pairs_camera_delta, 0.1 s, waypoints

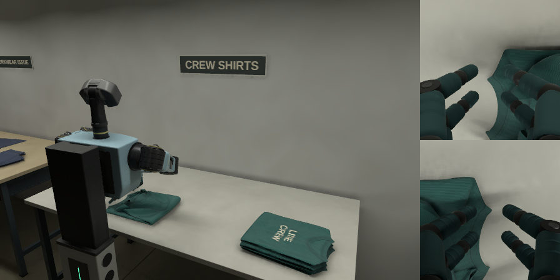R -559 322 1682, -30 85 43, -84 -45 30, 29, tips 18 -23 131, 19 22 131, -19 22 131, -19 -23 131. L -470 277 1838, -30 85 44, 84 45 -31, 27, tips 19 22 131, 19 -21 131, -19 -22 131, -19 22 131. Base. Camera 865, -2 -95 -30

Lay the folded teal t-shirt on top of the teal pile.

R: position x=+8 y=-26 z=-13 rotation rx=-1.7 ry=+1.0 rz=-3.3 grip=+9 thumb thumb_x=+0 thumb_y=-4 thumb_z=+0 index index_x=+0 index_y=+6 index_z=+0 middle middle_x=+0 middle_y=+6 middle_z=+0 ring ring_x=+0 ring_y=-5 ring_z=+0 | L: position x=+5 y=-29 z=-14 rotation rx=+0.0 ry=+0.1 rz=-0.3 grip=+10 thumb thumb_x=+0 thumb_y=+5 thumb_z=+0 index index_x=+0 index_y=-6 index_z=+0 middle middle_x=+0 middle_y=-5 middle_z=+0 ring ring_x=+0 ring_y=+6 ring_z=+0 | base forward=+0 left=+1 turn_left=+0.0
